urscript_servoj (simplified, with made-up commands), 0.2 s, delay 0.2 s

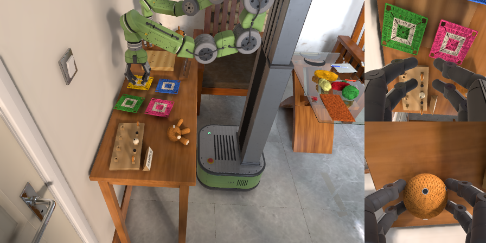R joints 23 38 8 43 146 107 37, 590 -417 812, 0 0 -100, 7 100 0, 54, tips 19 -34 147, 18 35 147, -18 35 147, -18 -35 147. L joints 4 1 60 57 103 162 105, 535 247 974, -1 7 -100, -100 -7 0, 22, tips 18 19 146, 18 -19 146, -18 -19 147, -18 19 146. Torso joints 749. Base. Camera 307 1190 1643, 2 -72 -70, -100 -5 2
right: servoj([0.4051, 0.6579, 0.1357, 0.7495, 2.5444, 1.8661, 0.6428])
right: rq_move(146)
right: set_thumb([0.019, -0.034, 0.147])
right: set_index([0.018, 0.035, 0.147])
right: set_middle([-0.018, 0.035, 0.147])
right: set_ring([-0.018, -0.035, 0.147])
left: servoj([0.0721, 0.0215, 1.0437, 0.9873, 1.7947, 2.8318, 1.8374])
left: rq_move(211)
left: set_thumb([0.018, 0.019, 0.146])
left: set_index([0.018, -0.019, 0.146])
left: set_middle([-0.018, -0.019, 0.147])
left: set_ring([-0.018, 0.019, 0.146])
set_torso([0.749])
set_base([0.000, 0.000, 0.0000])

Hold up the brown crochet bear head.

right: rq_move(189)
right: set_thumb([0.018, 0.011, 0.124])
right: set_index([0.018, -0.025, 0.111])
right: set_middle([-0.018, -0.025, 0.110])
right: set_ring([-0.018, 0.025, 0.112])
left: set_thumb([0.018, 0.019, 0.147])
left: set_index([0.018, -0.019, 0.147])
left: set_middle([-0.018, -0.020, 0.147])
left: set_ring([-0.018, 0.019, 0.147])
set_base([0.000, 0.000, -0.0002])
